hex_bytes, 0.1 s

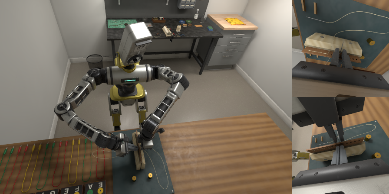R -4 851 413, 75 64 14, 18 0 -98, 1. L 38 848 421, -13 99 -2, 18 0 -98, 11. Base. Camera 1808, 5 72 69, 100 -7 0

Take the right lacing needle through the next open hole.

800800800800800800FFF7EC7FE8007FF8727FEE6F800800800
